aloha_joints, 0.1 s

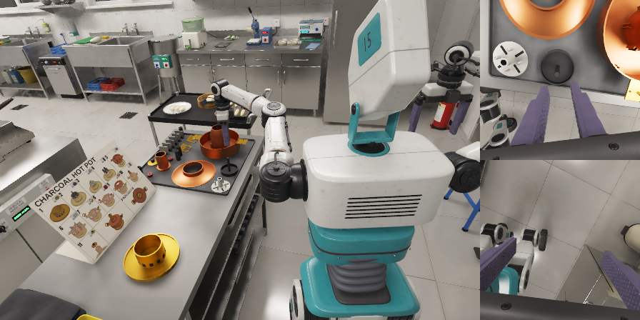R joints -17 115 55 118 -50 107 -131, 299 -310 330, 0 0 -100, 0 -100 0, 128. L joints 99 -7 89 53 85 97 44, 575 426 179, 0 0 -100, 100 0 0, 32. Torso joints 377. Base. Camera -570 290 859, 82 6 -57, 2 -100 -8
[1.721, -0.121, 1.545, 0.925, 1.475, 1.696, 0.763, 0.25, -0.292, 2.009, 0.954, 2.051, -0.878, 1.866, -2.280, 1.00, 0.377, 0.000, 0.000, 0.000]

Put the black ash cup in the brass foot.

[1.716, -0.123, 1.547, 0.931, 1.478, 1.691, 0.760, 0.25, -0.292, 2.008, 0.955, 2.051, -0.878, 1.866, -2.280, 1.00, 0.377, 0.000, 0.000, 0.000]
